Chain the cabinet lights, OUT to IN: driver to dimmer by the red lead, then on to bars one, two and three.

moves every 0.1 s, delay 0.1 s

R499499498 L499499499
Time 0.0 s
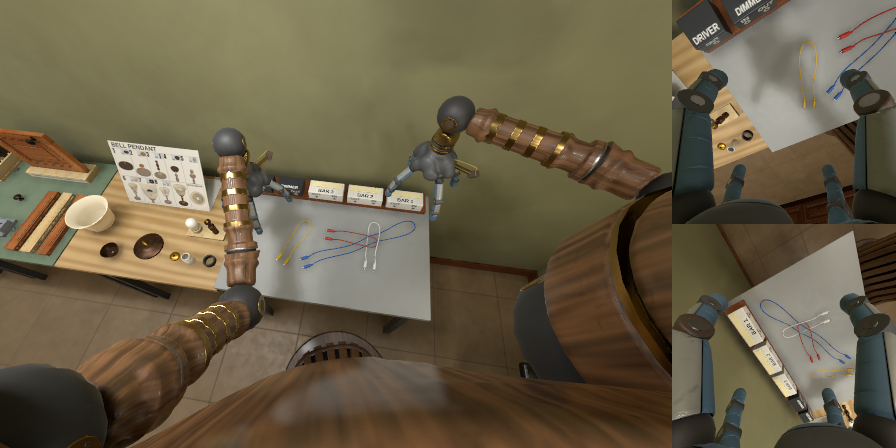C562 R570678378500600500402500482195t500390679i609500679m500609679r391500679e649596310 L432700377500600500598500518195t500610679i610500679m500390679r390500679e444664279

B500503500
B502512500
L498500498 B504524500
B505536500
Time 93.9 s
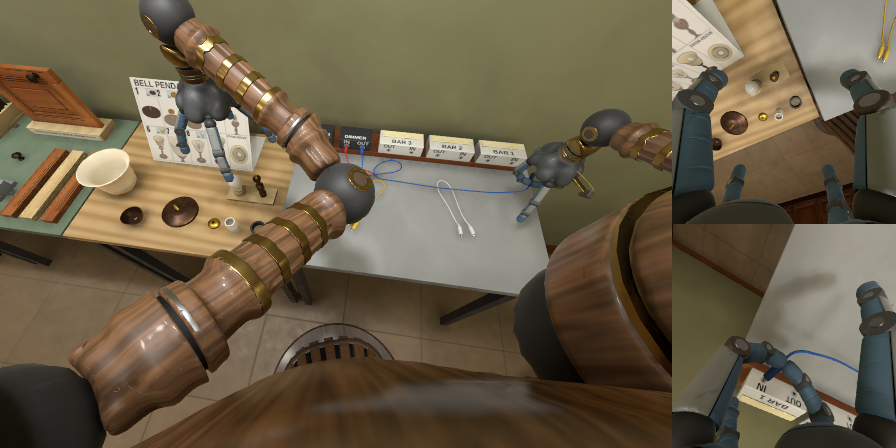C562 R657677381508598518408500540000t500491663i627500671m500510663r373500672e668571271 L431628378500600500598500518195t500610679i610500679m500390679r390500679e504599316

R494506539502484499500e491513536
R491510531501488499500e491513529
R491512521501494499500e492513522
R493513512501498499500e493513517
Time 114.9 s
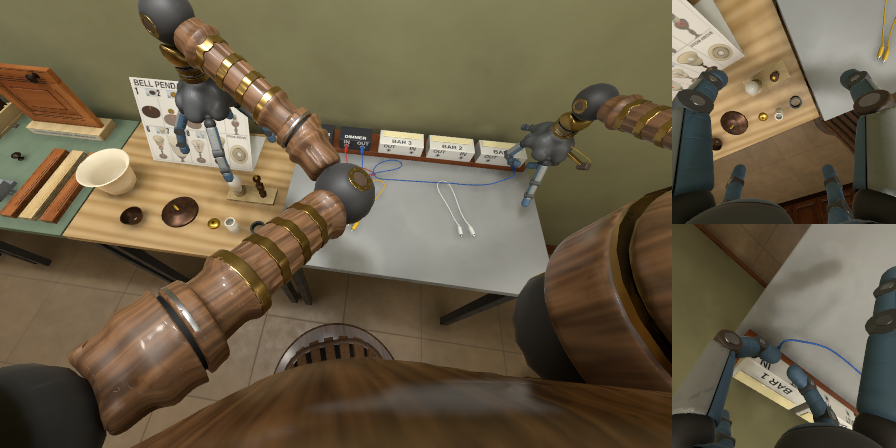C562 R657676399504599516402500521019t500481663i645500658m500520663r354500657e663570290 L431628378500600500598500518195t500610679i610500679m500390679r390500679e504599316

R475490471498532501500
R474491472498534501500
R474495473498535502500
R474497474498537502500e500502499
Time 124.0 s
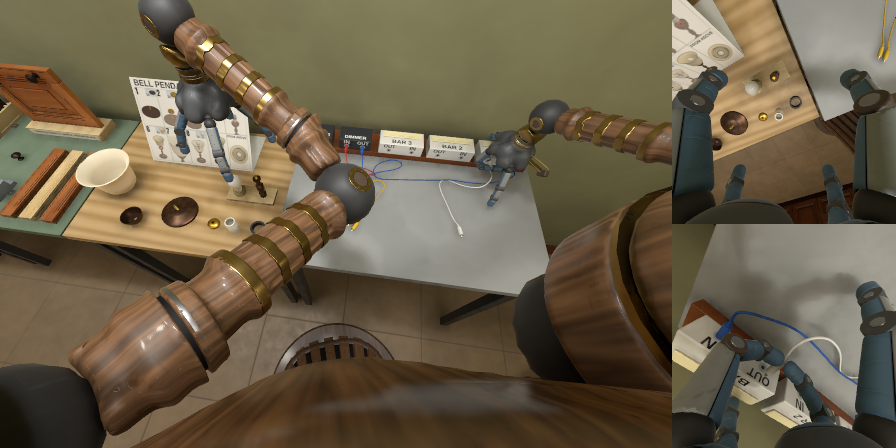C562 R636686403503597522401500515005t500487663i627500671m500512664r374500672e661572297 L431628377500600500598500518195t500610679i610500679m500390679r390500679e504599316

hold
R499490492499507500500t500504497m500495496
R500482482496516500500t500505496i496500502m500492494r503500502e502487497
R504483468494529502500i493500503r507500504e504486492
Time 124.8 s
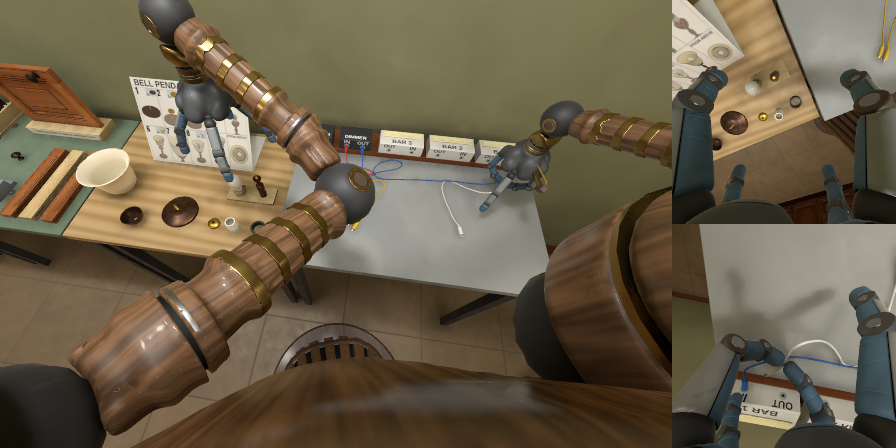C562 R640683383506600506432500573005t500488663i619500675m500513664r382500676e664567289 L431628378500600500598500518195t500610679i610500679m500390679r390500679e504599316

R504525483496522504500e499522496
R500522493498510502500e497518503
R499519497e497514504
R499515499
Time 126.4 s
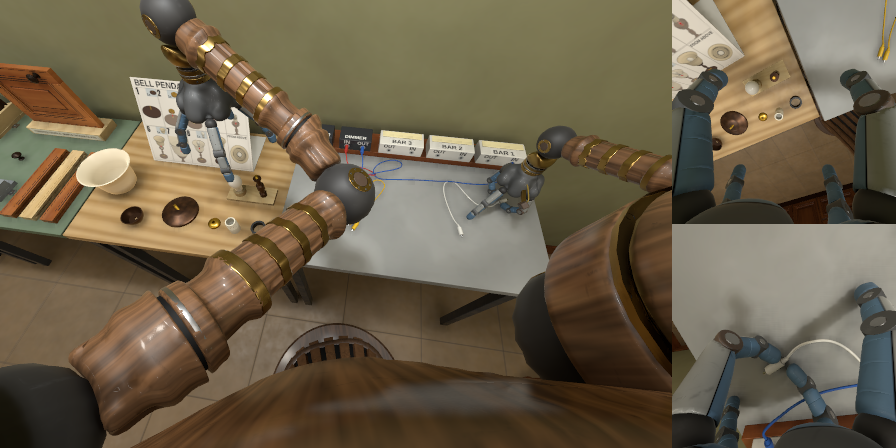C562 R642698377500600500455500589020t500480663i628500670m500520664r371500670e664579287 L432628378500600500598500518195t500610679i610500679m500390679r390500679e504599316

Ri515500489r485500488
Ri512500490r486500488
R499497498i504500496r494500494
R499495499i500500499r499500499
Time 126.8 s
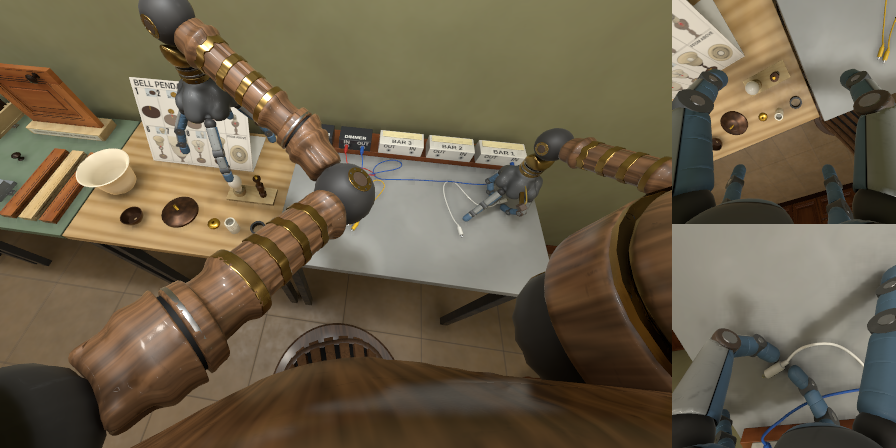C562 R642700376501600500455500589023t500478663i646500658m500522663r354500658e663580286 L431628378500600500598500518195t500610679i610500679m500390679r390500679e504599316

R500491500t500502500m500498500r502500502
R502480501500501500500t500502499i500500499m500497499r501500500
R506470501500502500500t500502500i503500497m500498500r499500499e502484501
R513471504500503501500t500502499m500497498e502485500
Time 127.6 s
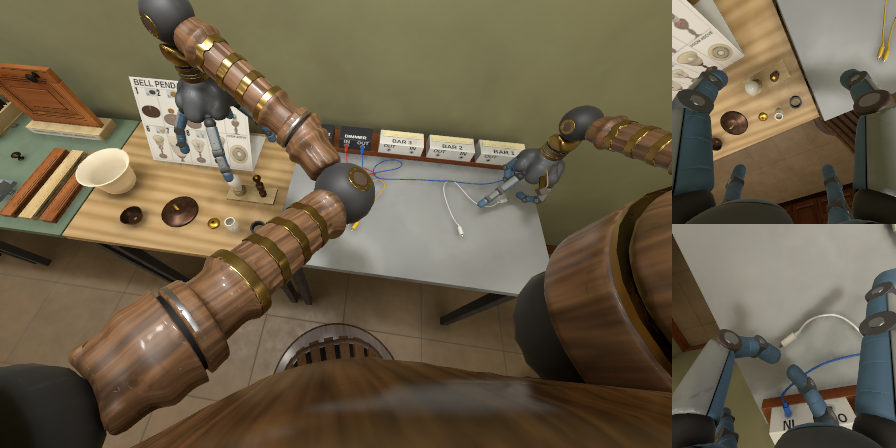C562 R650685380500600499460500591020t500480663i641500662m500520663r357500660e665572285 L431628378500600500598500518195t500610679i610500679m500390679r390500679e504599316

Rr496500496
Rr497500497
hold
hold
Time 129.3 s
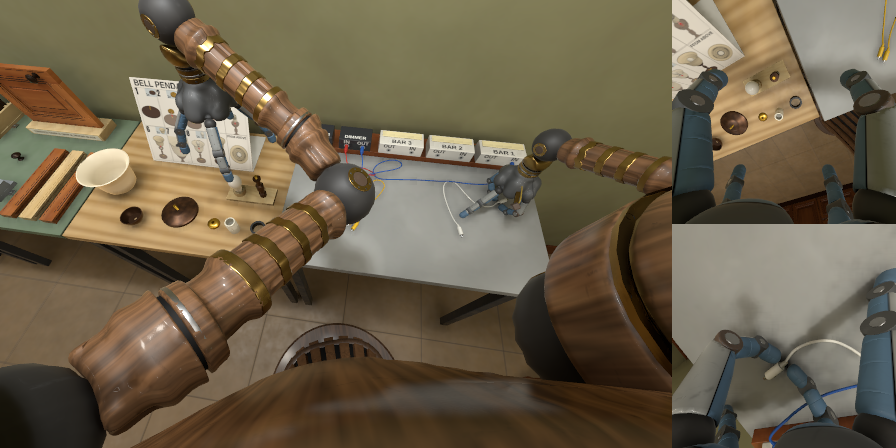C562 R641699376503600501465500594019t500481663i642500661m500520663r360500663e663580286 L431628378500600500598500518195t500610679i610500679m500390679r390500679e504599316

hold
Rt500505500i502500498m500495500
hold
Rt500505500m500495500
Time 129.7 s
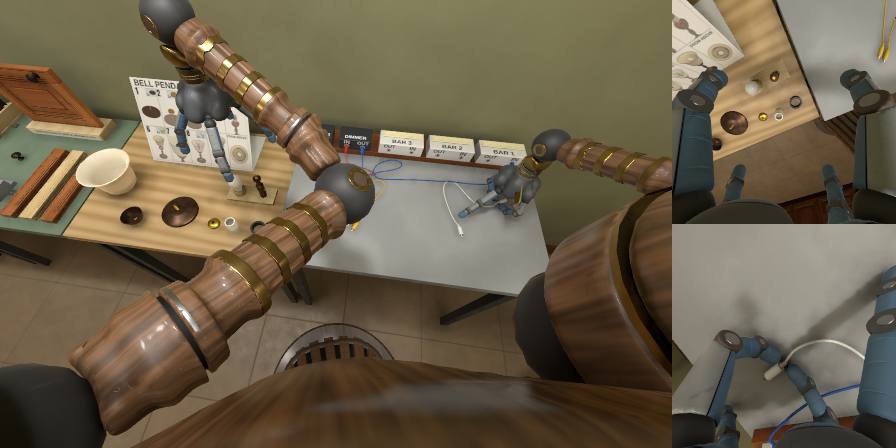C562 R642700377503600501465500594017t500482663i647500657m500519663r360500663e663580287 L431628378500600500598500518195t500610679i610500679m500390679r390500679e504599316

Rt500505500i500500499m500495500
Rt500505500m500496500
Rm500496500
Rt500500499m500499499
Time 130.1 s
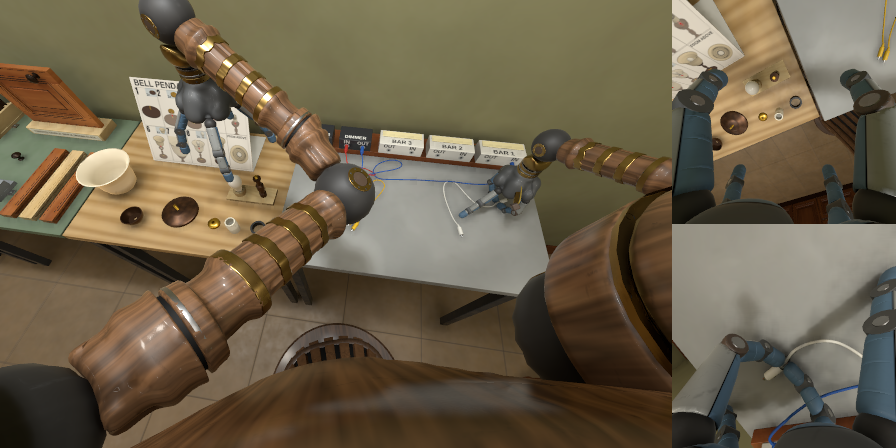C562 R641700377503600501465500594005t500488662i644500659m500513662r360500663e663580287 L431628378500600500598500518195t500610679i610500679m500390679r390500679e504599316

Rt500503498i501500499m500495497r496500496
Rt500505496i497500503m500492494r500499500
Ri493500506m500492495r504500503
Ri490500508r506500505
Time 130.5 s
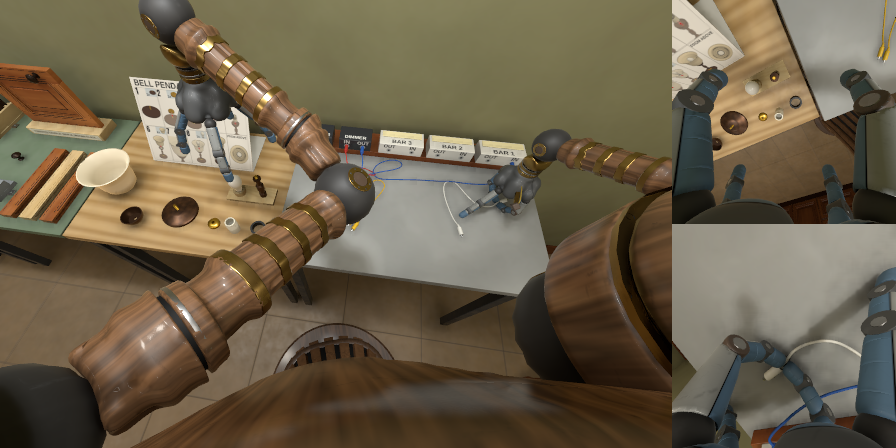C562 R641700376502600501465500594001t500490662i643500660m500511662r361500663e663580286 L431628378500600500598500518195t500610679i610500679m500390679r390500679e504599316

Rr506500504
Ri490500508r505500503
Ri490500508
Ri490500508r508500505
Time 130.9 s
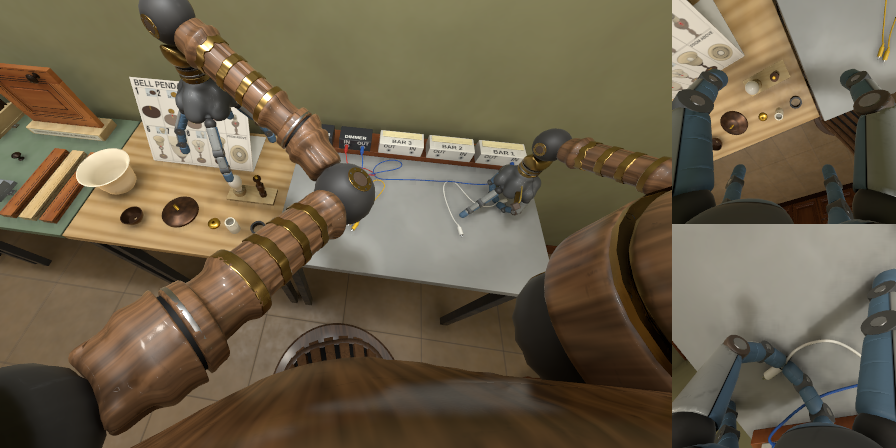C562 R641699377502600500465500594001t500490662i640500663m500511662r367500668e663580287 L431628378500600500598500518195t500610679i610500679m500390679r390500679e504599316

hold
R500500499
R500498499i491500507r508500505
R501495499
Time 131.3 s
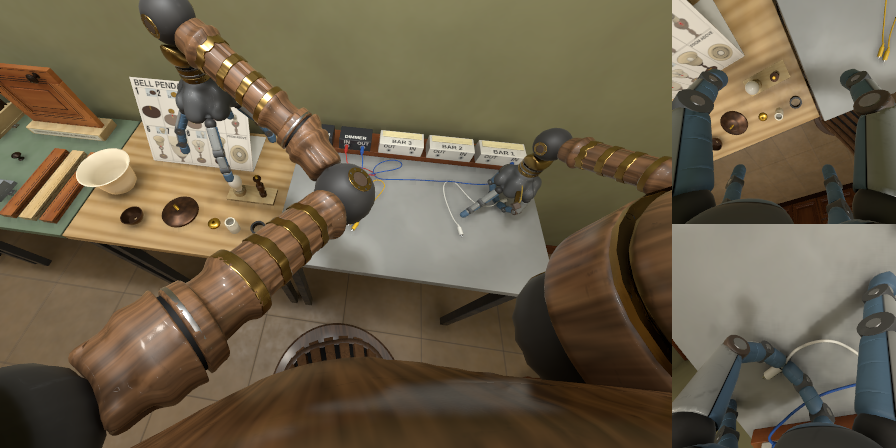C562 R641699377502600500465500594001t500490662i637500665m500511662r369500669e664580287 L431628378500600500598500518195t500610679i610500679m500390679r390500679e504599316

R500492498r507500504
R500488498
R499484499r504500502
R499483499
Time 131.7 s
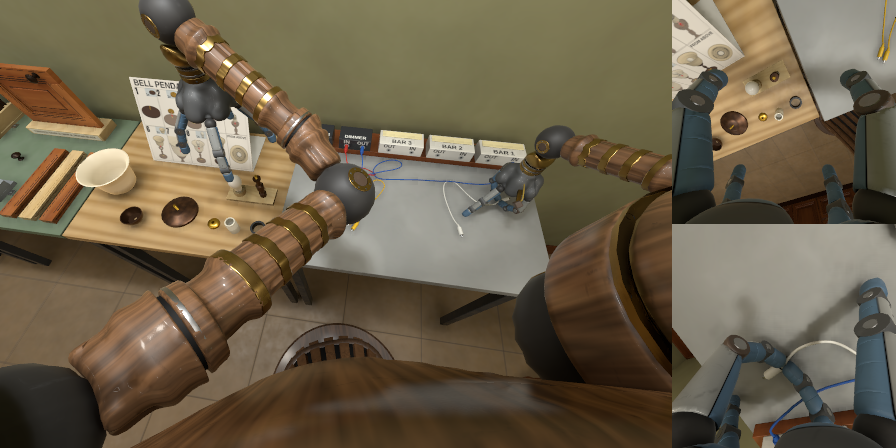C562 R641696376503600501465500594001t500490662i630500670m500511662r377500674e664578285 L431628378500600500598500518195t500610679i610500679m500390679r390500679e504599316

R499485499r504500502
R500489499
R500494499
R499497499e499498504
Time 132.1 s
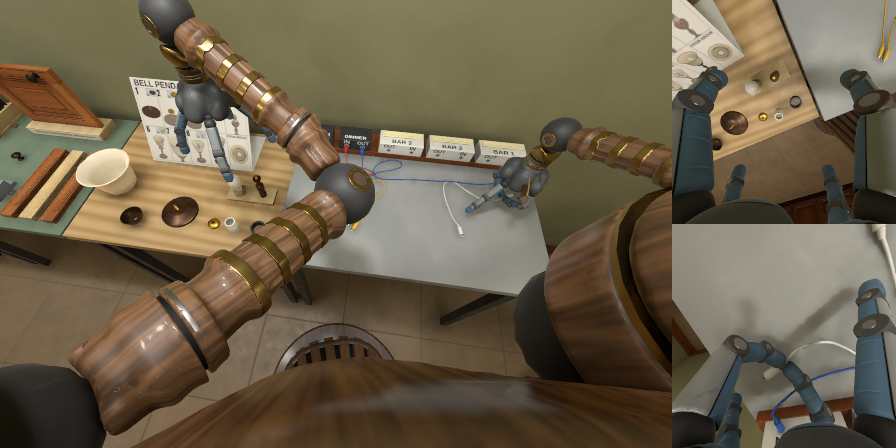C562 R641690376503600501465500594001t500490662i630500671m500511662r380500676e665574285 L431628378500600500598500518195t500610679i610500679m500390679r390500679e504599316

hold
hold
hold
R499493499500497499500m500494496r502500500
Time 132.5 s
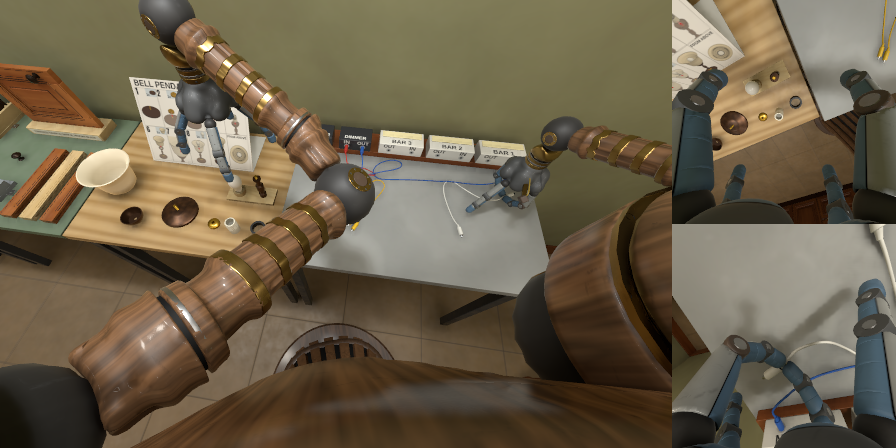C562 R641690376503600501465500594001t500490662i630500671m500511662r381500676e665573285 L431628378500600500598500518195t500610679i610500679m500390679r390500679e504599316

R498486500501491499500t500503498
R495479506502482497500m500495497
R492475512503473496500e498481511
R488477521504465495500i501500499m500496497r498500499e496482516
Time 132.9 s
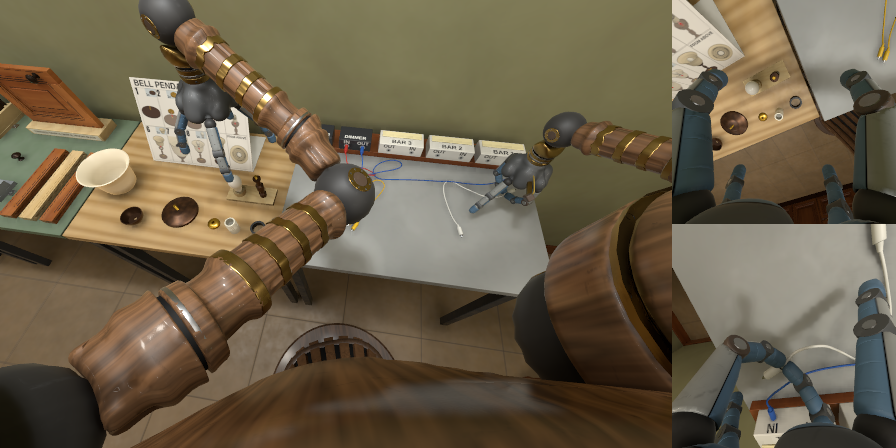C562 R641686377504600502456500590001t500490662i630500671m500511662r383500676e665570285 L431628378500600500598500518195t500610679i610500679m500390679r390500679e504599316

R487484529505461495500t500503498i502500498r496500498e495489517
R490492532505461496500r495500498e494497518
R495497532506464497500i499500500r495500498e495504514
R498502531506469498500i496500502r496500498e495508513
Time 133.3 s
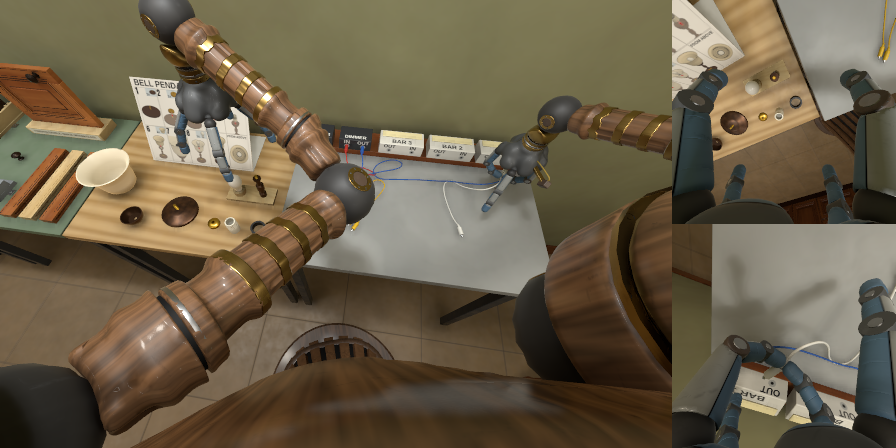C562 R636678390508599513413500549001t500490663i631500670m500511663r380500675e663563291 L431628378500600500598500518195t500610679i610500679m500390679r390500679e504599316

R499508527505476498500
R499512519503486499500t500502498i496500502r498500499
R499515510r498500499
R499513503
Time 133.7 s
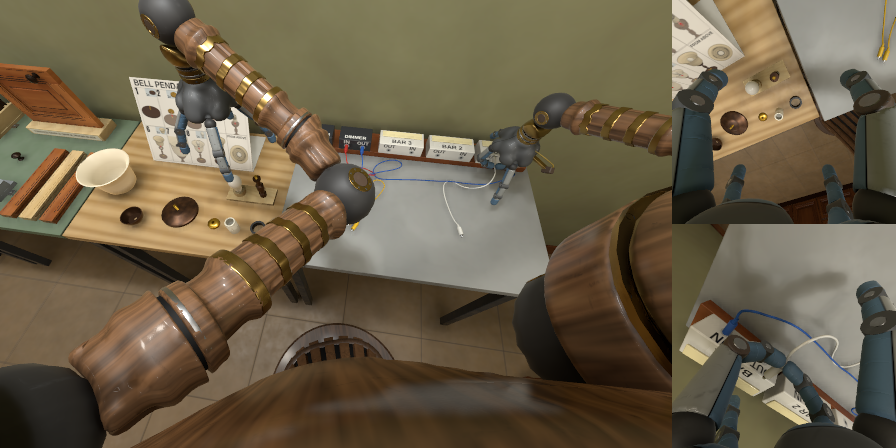C562 R636682402503598521401500514001t500490663i627500671m500511663r376500673e661567297 L431628377500600500598500518195t500610679i610500679m500390679r390500679e504599316

R500507500
R499502498
hold
hold
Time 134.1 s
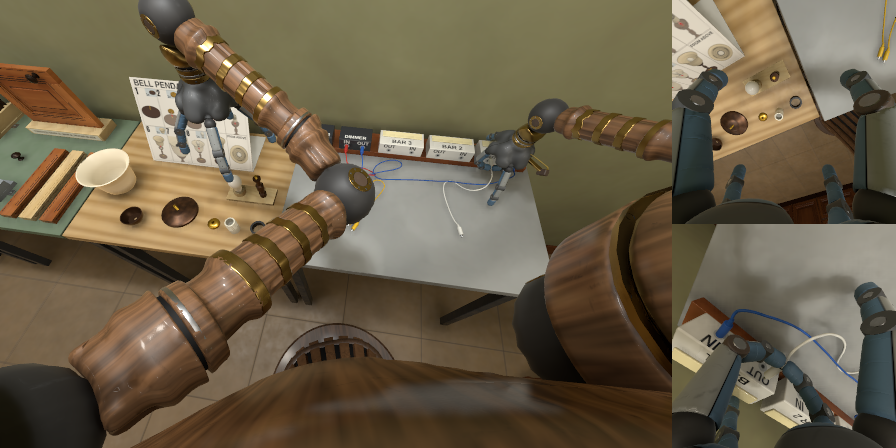C562 R636686403503598522401500514002t500490662i625500672m500511662r375500672e660571297 L431628377500600500598500518195t500610679i610500679m500390679r390500679e504599316

hold
hold
R500502500t500502499i501500499m500497498r499500499
R501505501499500500500i503500499r498500499
R502507501497500501500i504500498r497500499
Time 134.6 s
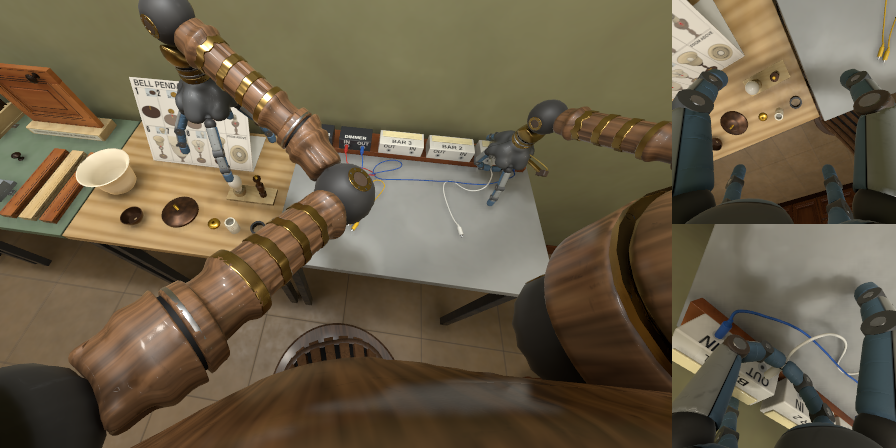C562 R636687404503598522401500514002t500490663i626500672m500511662r373500671e660571298 L431628378500600500598500518195t500610679i610500679m500390679r390500679e504599316

R503507501494500501500i504500498r498500499
R502506500493500501500i503500498
R500504499493500501500r501500500
R499503498494500500500i503500498r502500501
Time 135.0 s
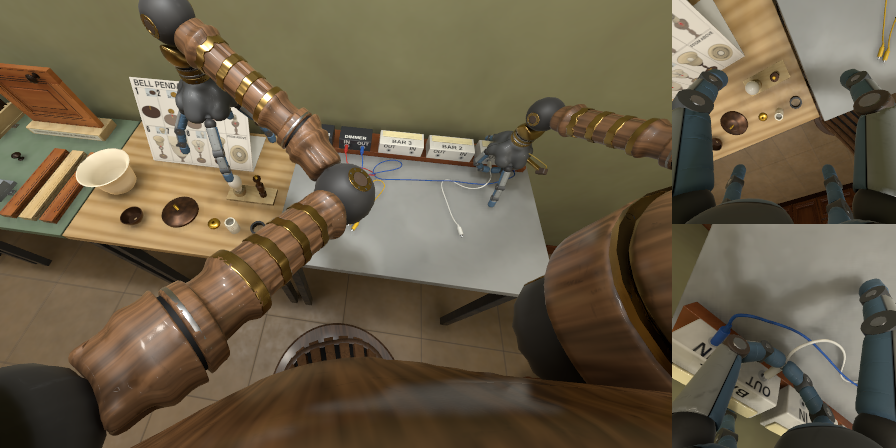C562 R637690404502599514401500514002t500490663i630500670m500511662r365500666e658574302 L431628378500600500598500518195t500610679i610500679m500390679r390500679e504599316

R499502498496500500500r503500502
hold
Rm500498499r504500503
R500501500i501500499r503500503
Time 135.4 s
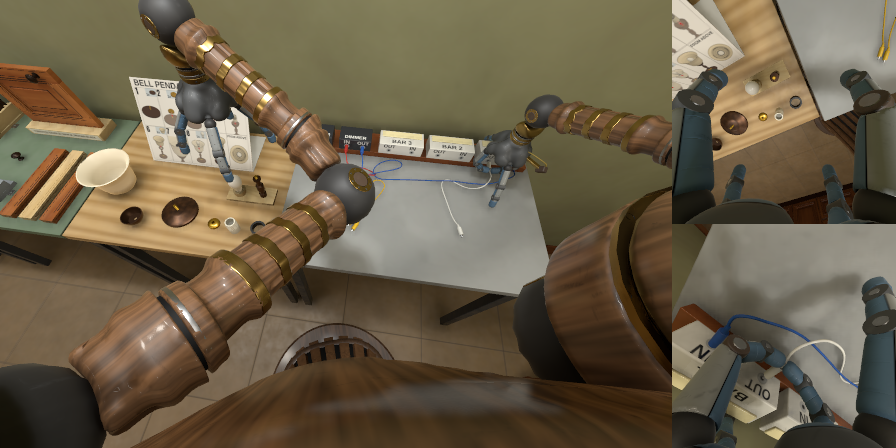C562 R637690404501599511401500514002t500490663i632500668m500511663r363500664e657574304 L431628377500600500598500518195t500610679i610500679m500390679r390500679e504599316

R500501501
R500500502i501500499r504500503e495501509
R500500502r503500502
R499499502
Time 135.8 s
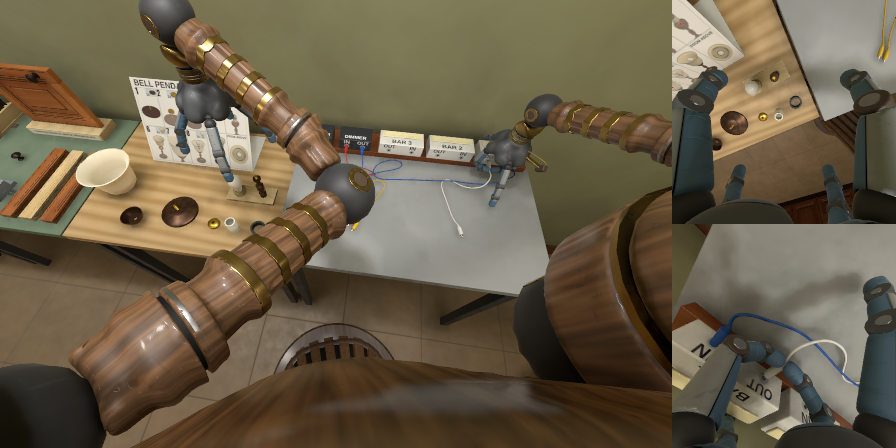C562 R637690405502599511401500514002t500490663i633500667m500511663r363500665e656574305 L431628378500600500598500518195t500610679i610500679m500390679r390500679e504599316

R499499502r503500502
hold
R499498502
hold
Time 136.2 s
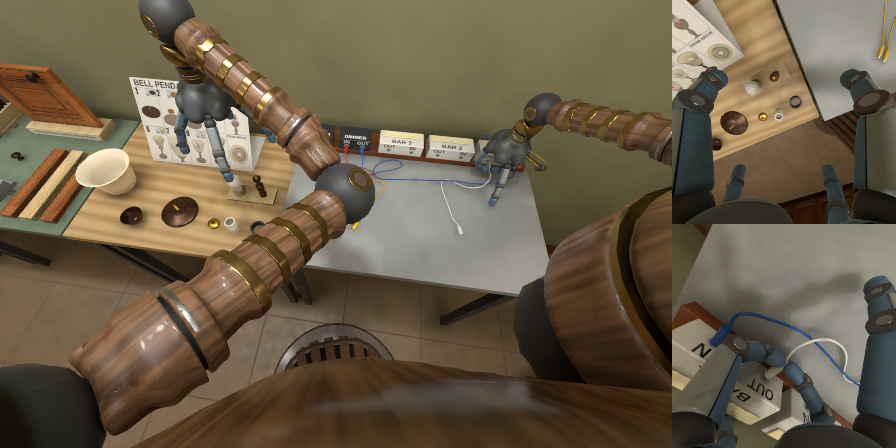C562 R637691406501599510401500514002t500490663i633500667m501511663r364500665e656574307 L431628378500600500598500518195t500610679i610500679m500390679r390500679e504599316

hold
hold
R500498502502500500500t500503497i499500501m499495496r504500503
R500497503504500499500t500504497i493500504m499494496r508500505
R500497504504500499500i492500505r508500505
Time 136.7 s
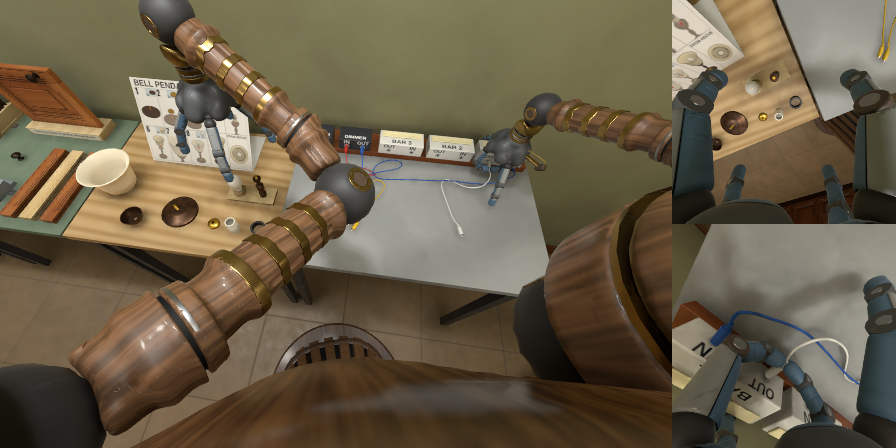C562 R637690406501599511401500514002t500490663i633500667m501511663r365500666e656574306 L431628378500600500598500518195t500610679i610500679m500390679r390500679e504599316

R499497505504500499500i492500505r508500505
R499497506i492500504r508500505
R499496507502500500500i492500504r508500505
R499496507i492500504r509500505
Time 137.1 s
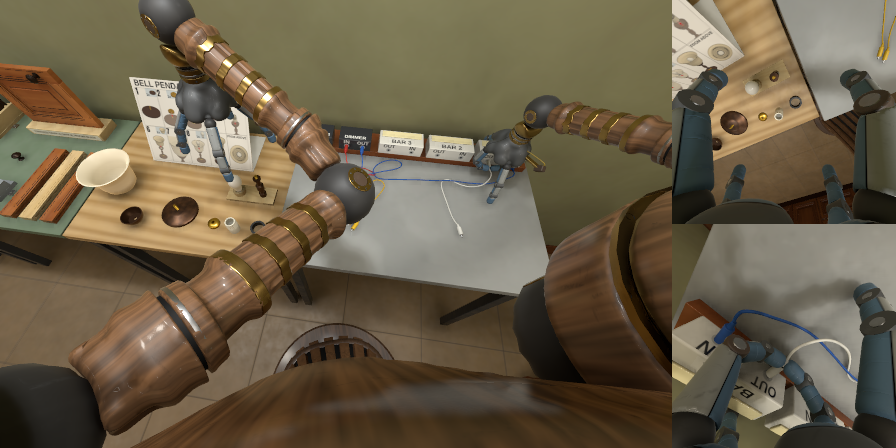C562 R638690408503599515401500515001t500490663i623500673m502511662r373500671e657574305 L431628378500600500598500518195t500610679i610500679m500390679r390500679e504599317

R500497506
R499498505i496500502r506500503
R499499504r506500503
R499500504
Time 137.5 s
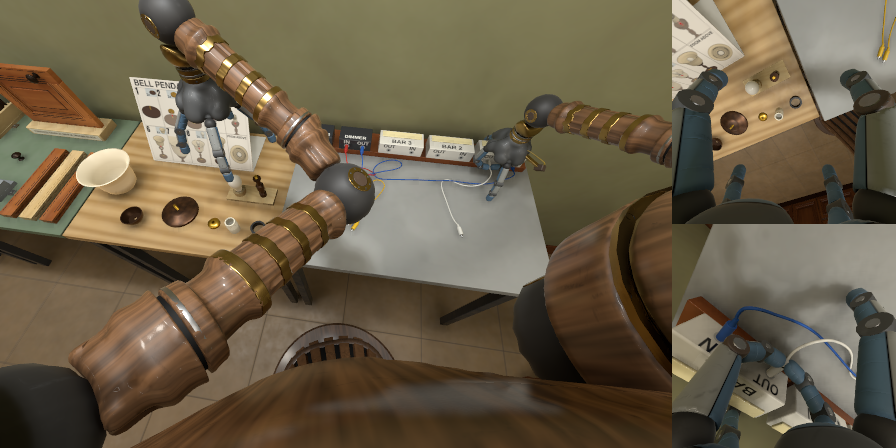C562 R638690409502599516401500515001t500490663i617500676m503511662r378500674e657575305 L431628378500600500598500518195t500610679i610500679m500390679r390500679e504599317

hold
R499499501
R498498498
R498498496
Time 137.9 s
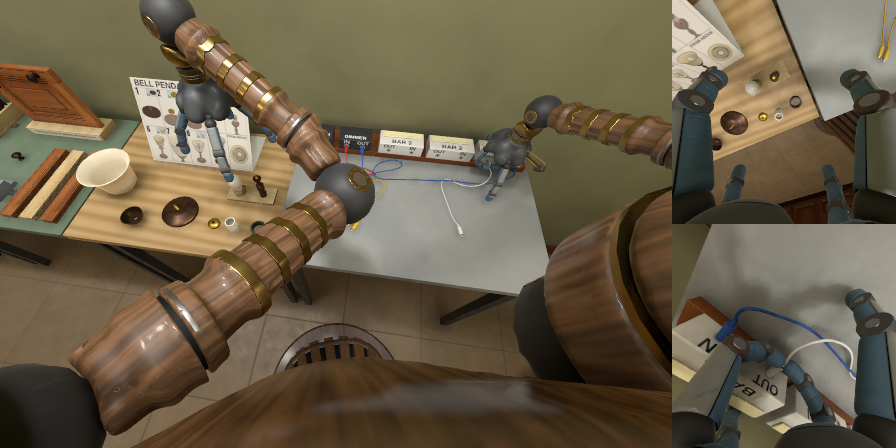C562 R638690408502599516401500515001t500490663i616500677m502511662r378500674e657575305 L431628378500600500598500518195t500610679i610500679m500390679r390500679e504599316

R498498495
R498498495
hold
hold
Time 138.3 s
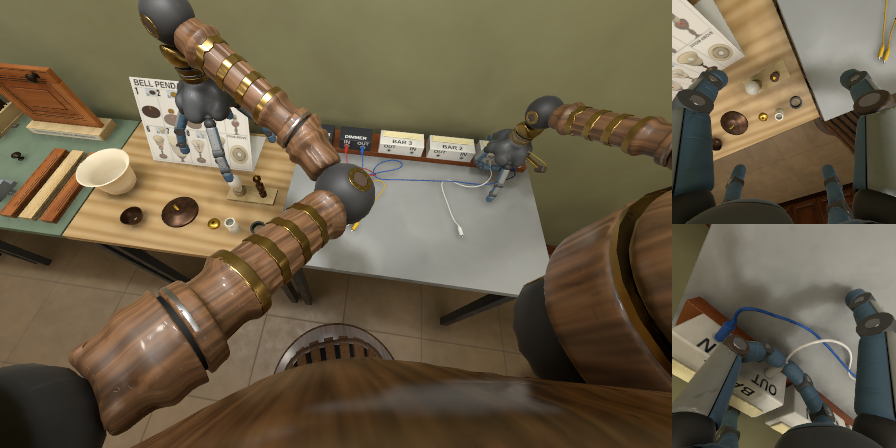C562 R638690407502599516401500515001t500490663i616500677m501511663r377500674e657574303 L431628377500600500598500518195t500610679i610500679m500390679r390500679e504599316

hold
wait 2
Rt500503497i502500499m500495496r504500502
Rt500498499i513500493m500501498r494500497
Rt500493500i521500488m500506500r488500493
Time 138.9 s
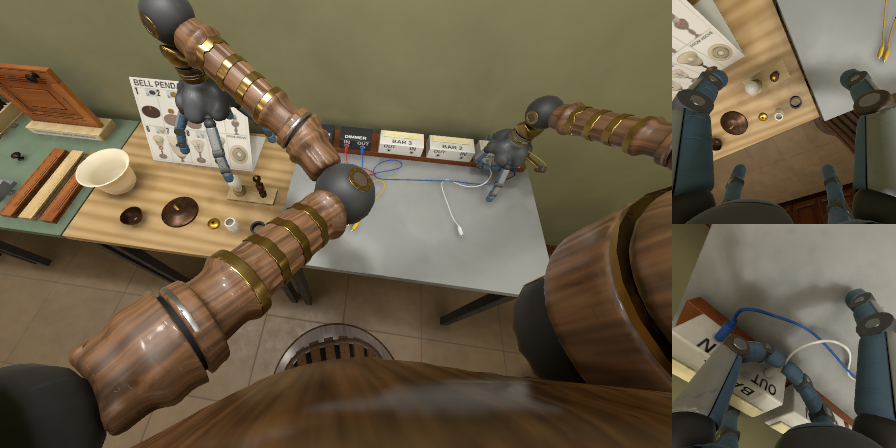C562 R638690407502599516401500514001t500490663i616500677m500511663r377500674e657574303 L431628377500600500598500518195t500610679i610500679m500390679r390500679e504599316

Rt500491501i523500486m500508501r482500488
Rt500492501i520500486m500508501r484500488
Rt500496501m500504501r487500490
Rt500499500
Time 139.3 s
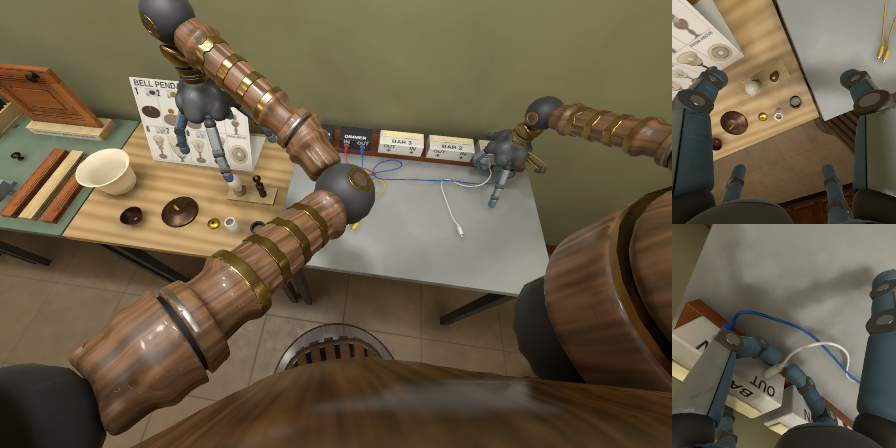C562 R638690407502599516401500514018t500481663i643500661m500518663r359500662e657574303 L431628377500600500598500518195t500610679i610500679m500390679r390500679e504599316

hold
Rr499500499
R499498499
R499497499
R499495498
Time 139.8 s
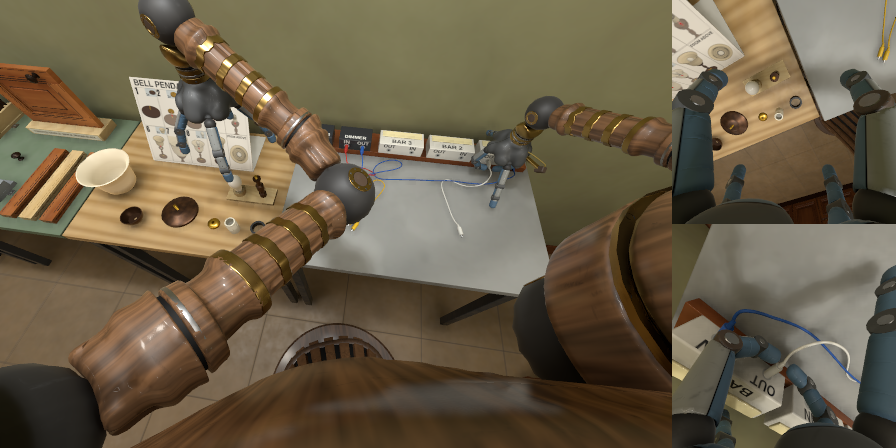C562 R637690407502599516401500514019t500481663i646500658m500519663r354500658e657574303 L431628377500600500598500518195t500610679i610500679m500390679r390500679e504599316

R499490497e500494501
R499485497e501491499
R499479495e502489498
R498474493e503486496
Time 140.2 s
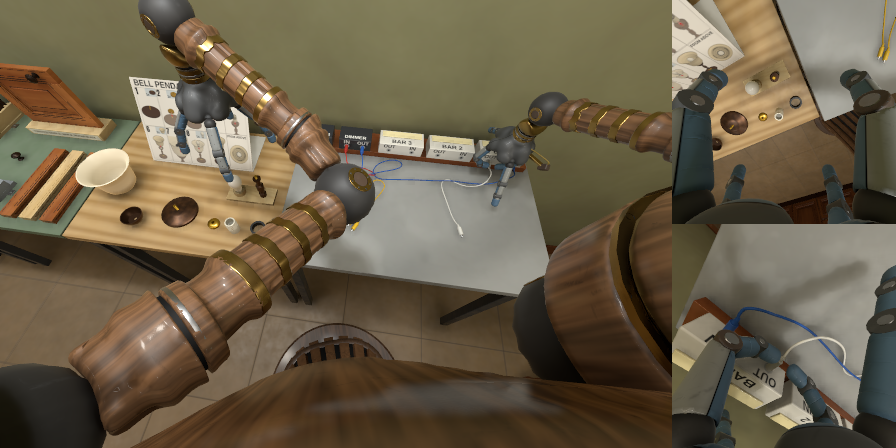C562 R637686406502599516401500514019t500481663i646500658m500519663r354500657e658571302 L431628377500600500598500518195t500610679i610500679m500390679r390500679e504599316

R497474490500503500500e504486493
R496480486500510500500e503489495
R492486479499519501500e504497491
R487488473498529501500e504500490
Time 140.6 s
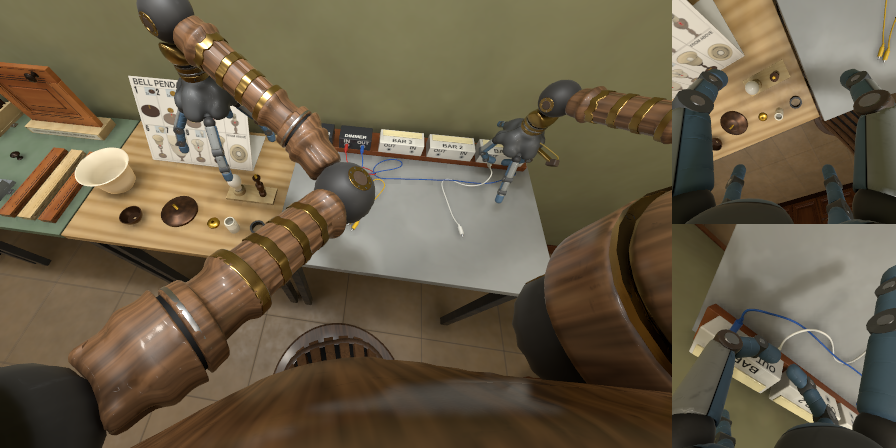C562 R636675401504599516403500525019t500481663i646500658m500519663r354500657e660563299 L431627377500600500598500518195t500610679i610500679m500390679r390500679e504599316

R484491468498535501500e503497493
R483493469498538501500
R483495469498539502500
R483497471498540502500
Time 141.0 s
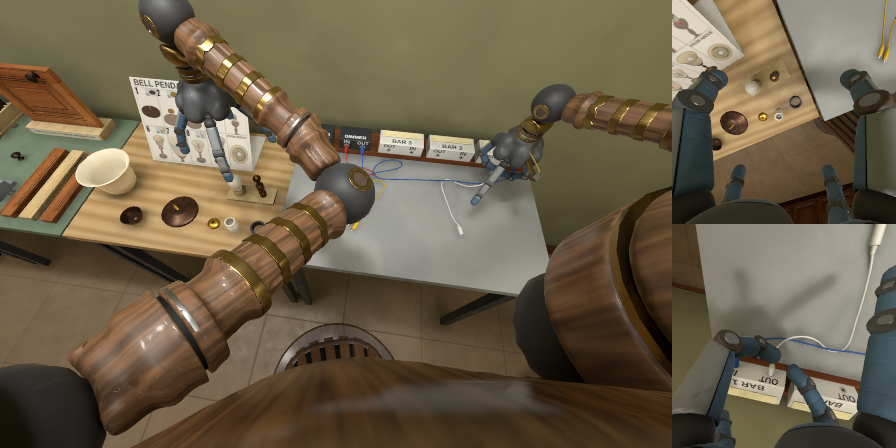C562 R630672388510599510430500571019t500481663i646500658m500519663r354500657e662562293 L431628378500600500598500518195t500610679i610500679m500390679r390500679e504599316

R483500471498541502500e501507497
R484502471498542503500e501509496
R484502471499543503500e502510493
R483503471499544503500
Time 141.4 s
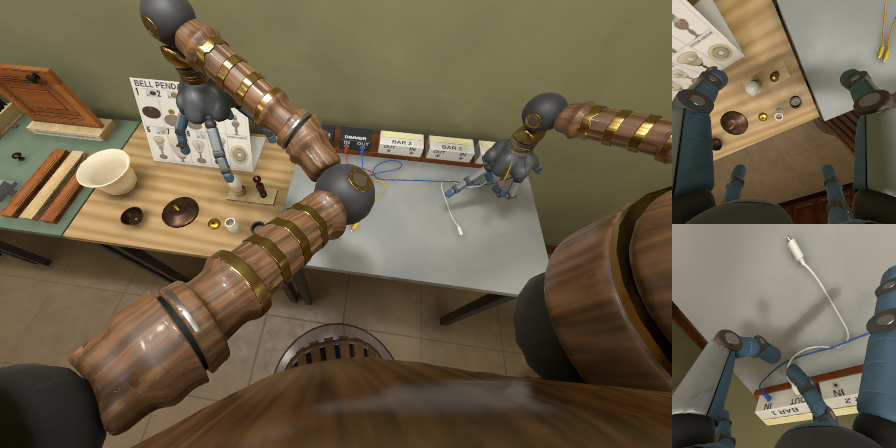C562 R623674376510600502485500599019t500481663i646500658m500519663r354500657e664565289 L431629378500600500598500518195t500610679i610500679m500390679r390500679e504599316

R483504471500544503500
R483505471500545503500e503520484
R483506470501545502500e503519482
R482507470501544502500e503522478
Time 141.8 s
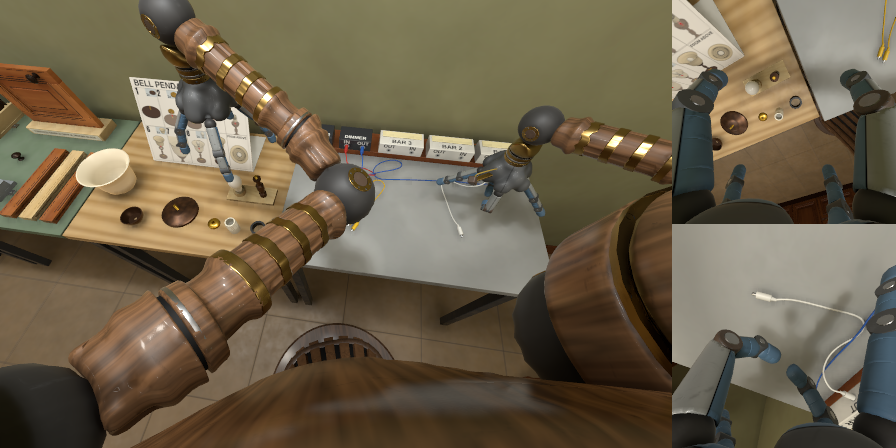C562 R616675363505600497551500586019t500481663i646500658m500519663r354500657e666572282 L431628378500600500598500518195t500610679i610500679m500390679r390500679e504599316

R482509468501543502500e502526475
R481511468502543502500e501527472
R482513470502538501500
R484515473501532501500
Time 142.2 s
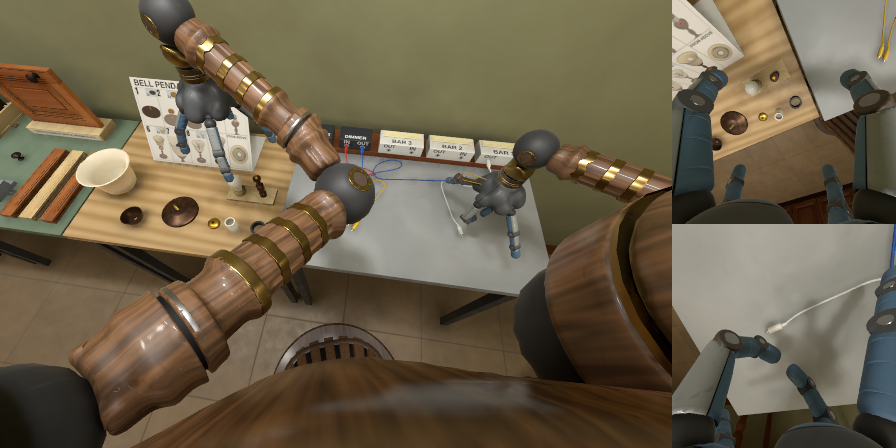C562 R608680350501600499593500537019t500481663i646500658m500519663r354500657e667582271 L431628378500600500598500518195t500610679i610500679m500390679r390500679e504599316

R488514481501522501500
R493511490501513500500
R497506495500506500500
R499502498500502500500
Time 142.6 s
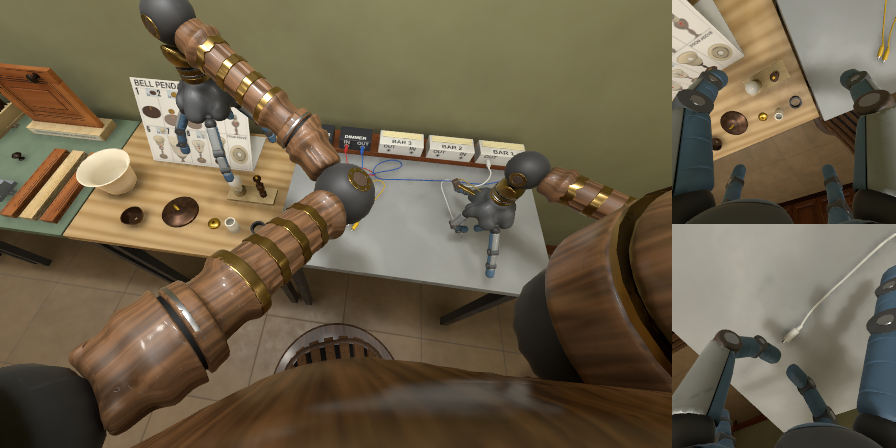C562 R604686344500600500600500509019t500481663i646500658m500519663r354500657e665592262 L431628378500600500598500518195t500610679i610500679m500390679r390500679e504599316

R500499499
hold
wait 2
R498501505
R497505512499499500500
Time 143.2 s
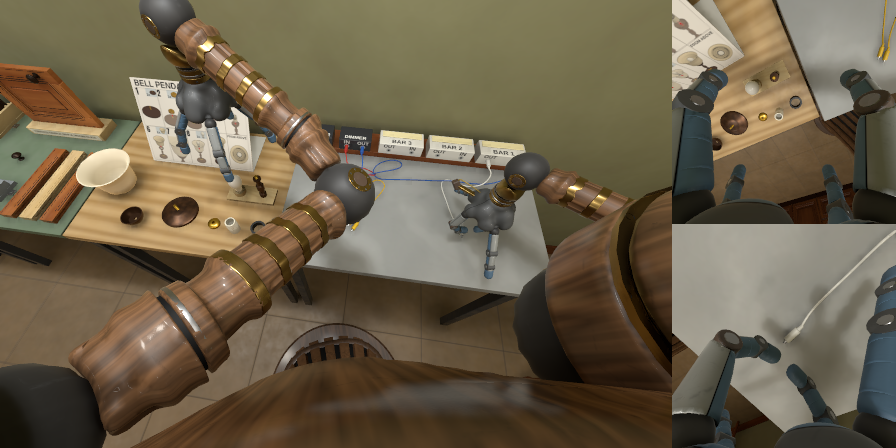C562 R604686343500600500600500508019t500481663i646500658m500519663r354500657e665593262 L431628378500600500598500518195t500610679i610500679m500390679r390500679e504599316

R496511518498498500500
R496515520498498499500e494507529
R496518516498498499500e494508525
R497518509e494510516
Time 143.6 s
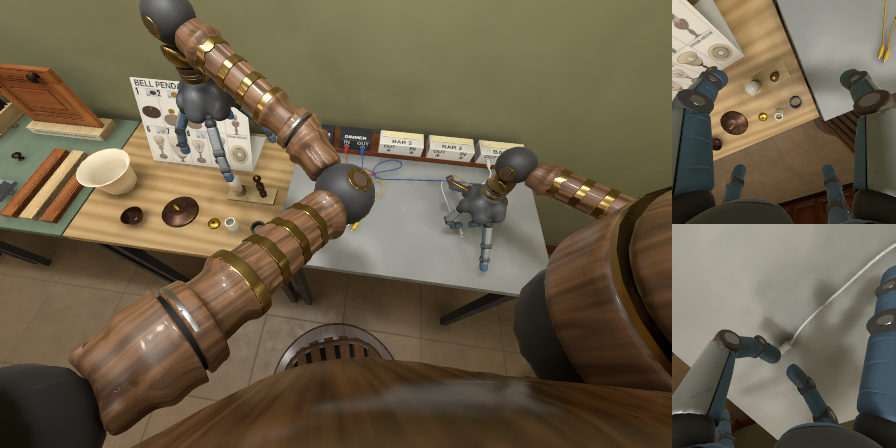C562 R603691351500600497599500510019t500481663i646500658m500519663r354500657e663596271 L431628378500600500598500518195t500610679i610500679m500390679r390500679e504599316

R498516504e495510507
R499513501e496509503
R499509500e498506502
R499505499
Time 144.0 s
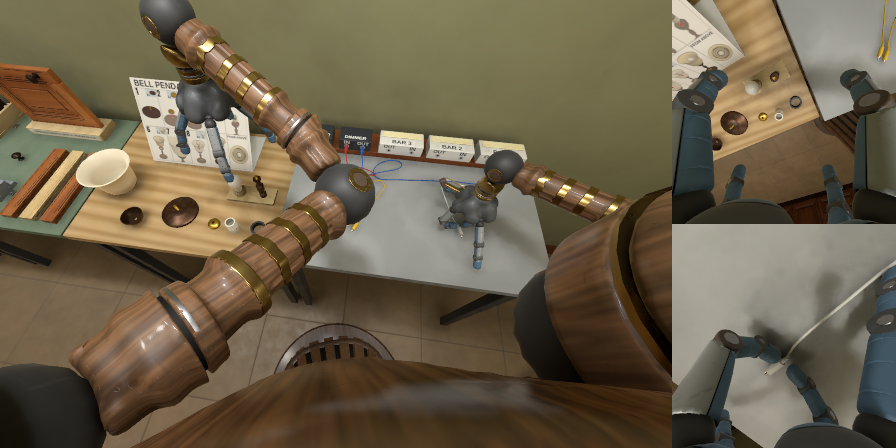C562 R602698353500600496599500511019t500481663i646500658m500519663r354500657e661600275 L431628378500600500598500518195t500610679i610500679m500390679r390500679e504599316

R500501499
hold
Ri499501500
Rt500503500m500497500
